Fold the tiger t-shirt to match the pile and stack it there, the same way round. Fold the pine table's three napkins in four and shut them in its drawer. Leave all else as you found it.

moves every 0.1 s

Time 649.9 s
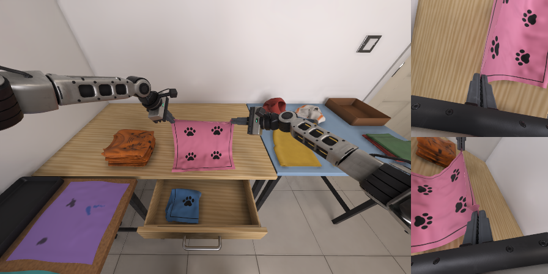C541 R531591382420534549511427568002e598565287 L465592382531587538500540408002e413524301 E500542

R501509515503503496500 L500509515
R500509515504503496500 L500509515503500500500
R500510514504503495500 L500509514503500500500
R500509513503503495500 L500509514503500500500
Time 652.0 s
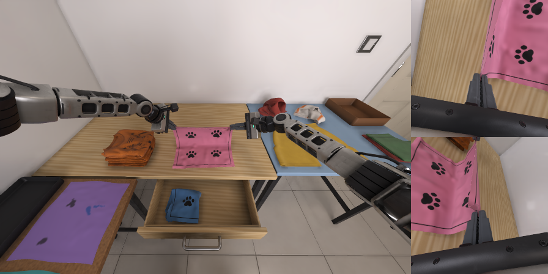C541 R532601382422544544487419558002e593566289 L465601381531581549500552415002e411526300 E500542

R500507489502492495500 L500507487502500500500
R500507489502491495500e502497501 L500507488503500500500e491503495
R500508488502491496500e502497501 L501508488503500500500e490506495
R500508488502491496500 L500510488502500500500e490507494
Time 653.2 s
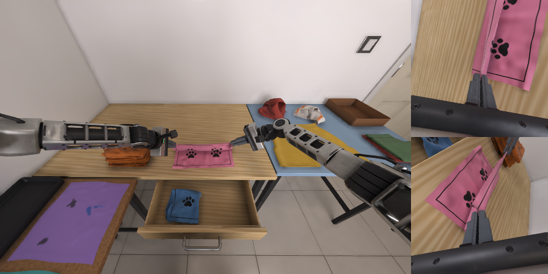C541 R532614367420557517452421538002e593567289 L465614365531575558500561421002e400537293 E500542

R500511487503491496500 L501512486504500500500
R500512486503491496500 L500513486504500500500
R501513485503491497500 L500513485503500500500
R501513486503491497500 L501513484503500500500
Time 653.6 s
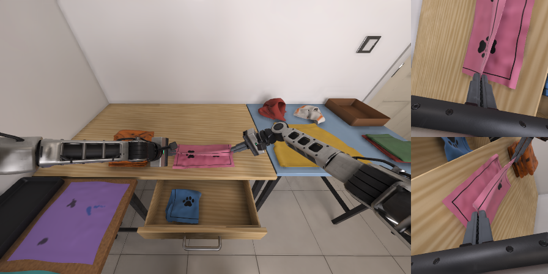C541 R532620361421561509443422527002e593568288 L465620358531572562500565424002e397545289 E500542

R501513486503491496500 L501513485504500500500
R500513487503491496500 L501513486504500500500
R500512488502491496500 L500512487503500500500
R500511490502491496500 L501511490503500500500
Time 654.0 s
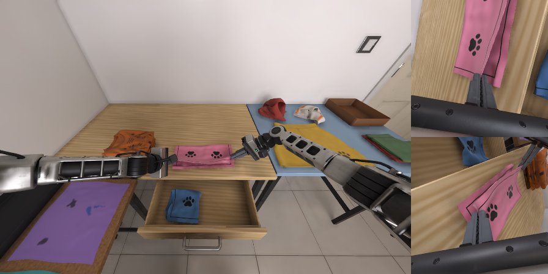C541 R532625355424565501436425516002e593569288 L466625352531569566500569428002e394552284 E500542

R501509492503492497500 L501509492503500500500
R501507494502495498500 L500507494
R500506495 L500505496
R500505497e501507496 L500505497
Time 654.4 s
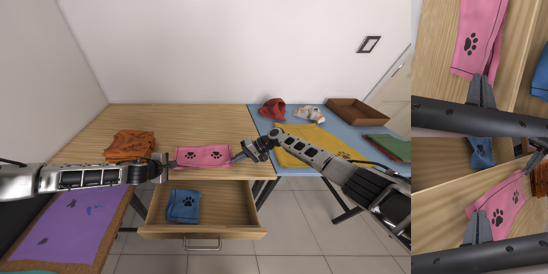C541 R532628353426567497433426510002e592570288 L466628350531568567500570429002e394556282 E500542

R500504498e500508496 L500504498
R500502499
hold
hold
L500501500
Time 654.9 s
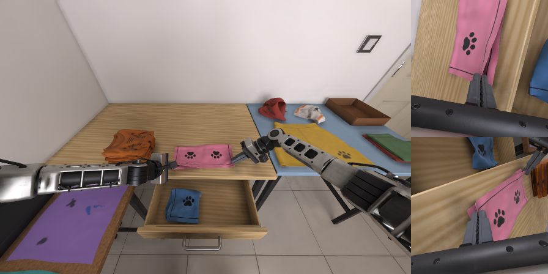C541 R533628352426567498433426510002e592571287 L466628349531568567500570429002e394556282 E500542

hold
L501500499
R500500501 L501500497
L501500497
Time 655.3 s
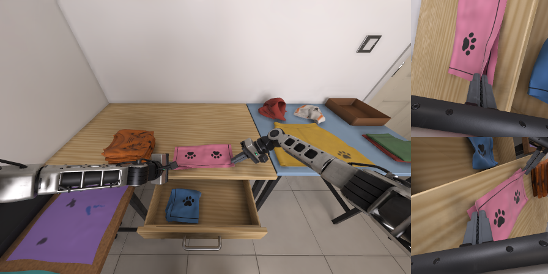C541 R533628352426567498433426510002e592571287 L466628349531568567500570429002e394556282 E500542

R500500501500500500510 L500500497500500500510
R500499500500500500507 L500499498500500500507
R500498500500500500509 L500499498
R501498500 L501498498500500500506
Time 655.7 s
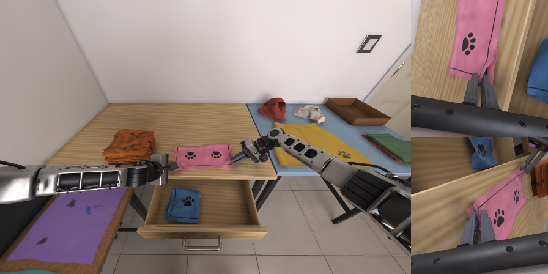C541 R533628353426567498433426510014e592571287 L466628348531568567500570429007e393556281 E500542

R502497500500500500506 L501498499500500500513
R502497500 L500497499
R503496500 L500496498
R506495500 L500495494
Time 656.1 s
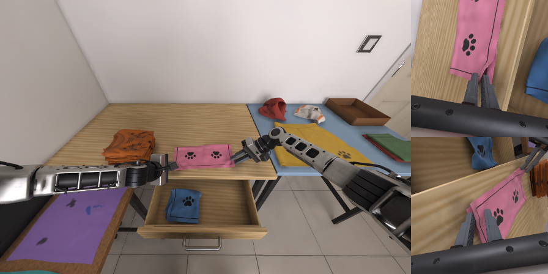C541 R533627353426567497433426510020e593571287 L466627347531568567500570429013e393555281 E500542

R509494500 L500494491e495495497
R511493500 L500493489e494495496
R512491500 L500492488e494496495
R511487500 L500488489e493493495
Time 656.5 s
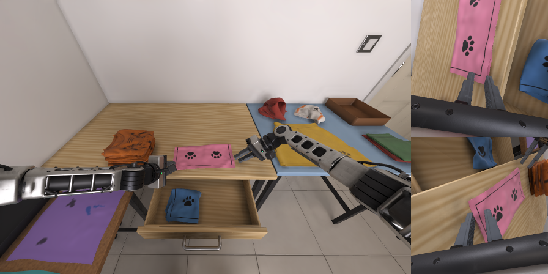C541 R538623352426567498433426510020e596569286 L467624342531568567500570429020e391554279 E500542

R508481500 L500482491
R506476500 L500477493
R506474500 L500474494
R506477500 L500476495
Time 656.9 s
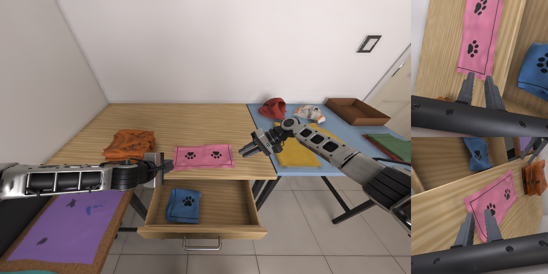C541 R541614353426567498433426510020e600565285 L466614339531568567500570429020e388549278 E500542

R505482500500501500500 L500481497500499499500
R505489500498507499500 L500487499497493498500
R505495501495514498503 L499491501493487497504
R506498500494517498500 L500493502492485496500
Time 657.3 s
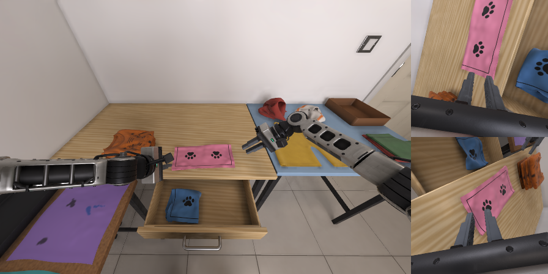C541 R544608353427568503433428520023e605563282 L466608338526570566509567426024e387546278 E500542

R506498499494518498500 L500494503492484496500
R507498497494518497500 L501495504491484496500e510496514
R507499496494518497500 L501495505491484496504e512495515
R507498495494518497500 L501496505492484496500
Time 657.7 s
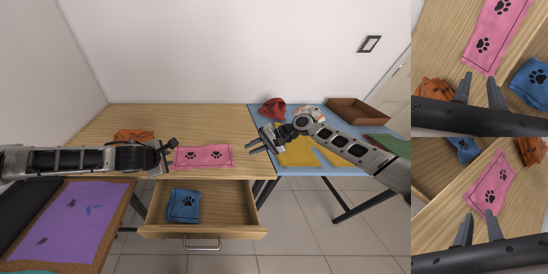C541 R546608352433572516439434544023e611561276 L466605340515577562531556423028e392545284 E500542

R507498494494518498503 L501496505492484496500
R507499493494517498500 L501496506491484497500
R508499492493517497500 L502497507491484496504
R508499490493518497500 L502498507492484496500
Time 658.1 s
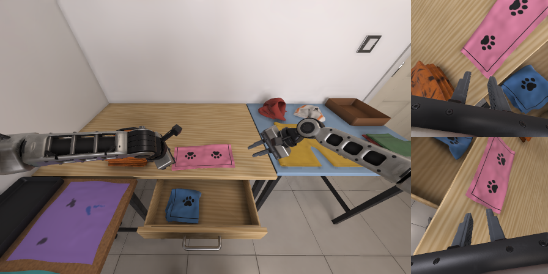C541 R550607349442577526451441564026e616558271 L467604342505584554553543427032e397545289 E500542

R507499489494518497500 L502498507492484496500
R508499488494518497500e510489490 L502498507492484496500
R508499488494518498503e509489491 L501499507492484496504
R508499486494518498500 L500500507492484496500
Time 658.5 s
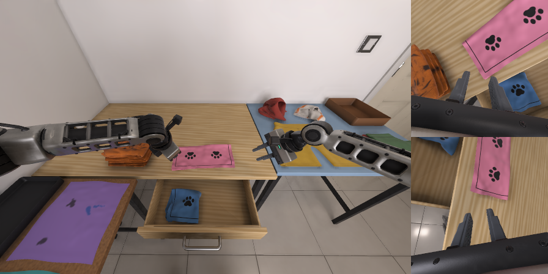C541 R553606344453582534469449580029e621553267 L468603345499590543572531438036e402545293 E500542

R508500485493517497500 L499500507492484496500
R508500484493517497500 L499501506492485497500
R508500483494518497500 L499502506492485497500
R508501481494518497500 L499504507492486497500
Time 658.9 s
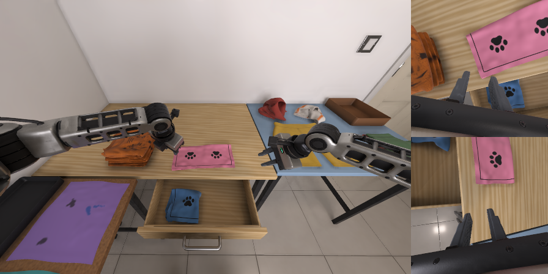C541 R557606336466587537490458590029e623551263 L467603348495595531586520454036e407546296 E500542

R509501480494518497504 L499505508493486496500e510500506
R509500480494518498500 L499507509493486496500
R509500479493518498500 L498508509493486497503
R508500478493518497500 L499509509493486497500
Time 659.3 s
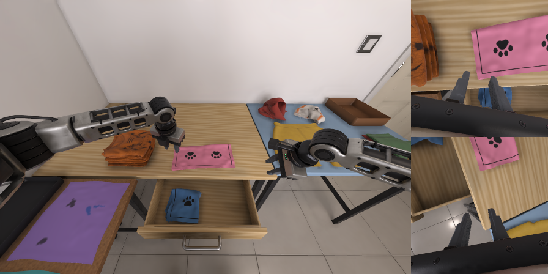C541 R560606327480591536514467593033e625549260 L467606352495598519595511471039e412547299 E500542

R508501477494518497500 L499510510493485496500
R508501476494517497500 L499511511493486496500
R508500475493517497503 L498511511493486497500
R508500474493518497500 L498512511493486497500
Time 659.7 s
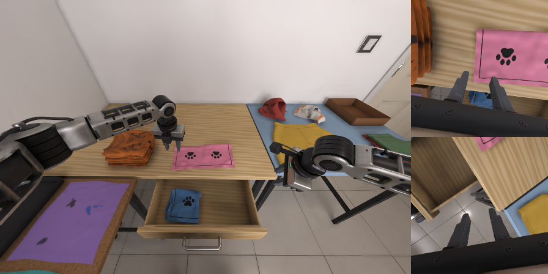C541 R564606317493595531537474589036e626548257 L466611357497600507600503492039e418550301 E500542

R507501475494517497500 L498512511493487497500
R504501484497510499500 L499507507496492498500
R502500495499503500500 L500502502499497499500
hold
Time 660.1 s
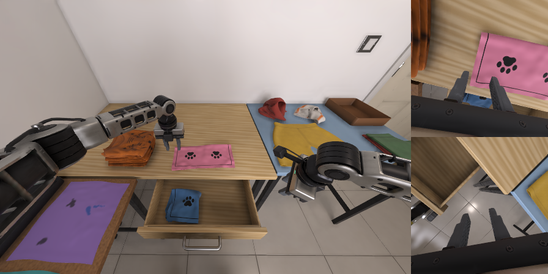C541 R566607310500596526551477583036e626548256 L466614360500600500600500505039e423551302 E500542

hold
hold
hold
R499500500
hold
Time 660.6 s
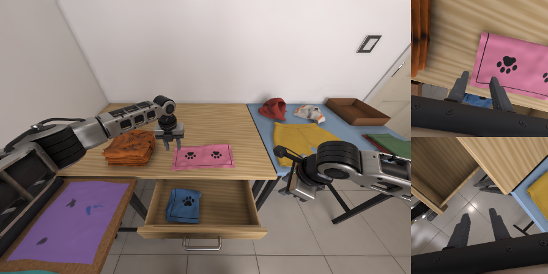C541 R566607310500597526550478583036e626548256 L466614360500600500600500505039e422551302 E500542

hold
hold
L499500500
L498500500 B500500497
R502500499500501500500 L497500499500499500500 B500500493
